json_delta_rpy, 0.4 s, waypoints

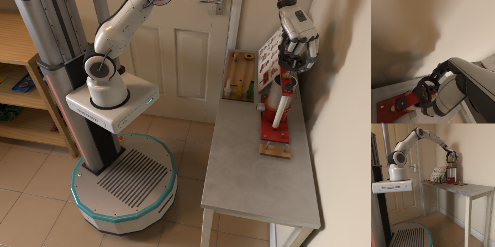R 674 405 1051, -1 -1 -100, 91 -42 0, 90, tips 21 8 177, 34 119 178, 9 120 178, -14 61 79, -31 59 72. Base. Camera 827 -538 1594, -40 58 -71, 83 56 -1

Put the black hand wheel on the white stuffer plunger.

{"arm": {"position": {"x": -0.5, "y": -1.1, "z": -0.9}, "rotation": {"roll": 0.0, "pitch": -0.1, "yaw": 0.1}, "grip": 0.56, "thumb": {"thumb_x": 1.7, "thumb_y": 31.9, "thumb_z": -2.9}, "index": {"index_x": -1.3, "index_y": -16.5, "index_z": -1.1}, "middle": {"middle_x": -0.2, "middle_y": -15.5, "middle_z": -2.3}, "ring": {"ring_x": -0.5, "ring_y": -0.2, "ring_z": 0.0}, "little": {"little_x": 0.6, "little_y": -0.1, "little_z": 0.1}}, "base": {"forward": 0.0, "left": -0.1, "turn_left": 0.0}}
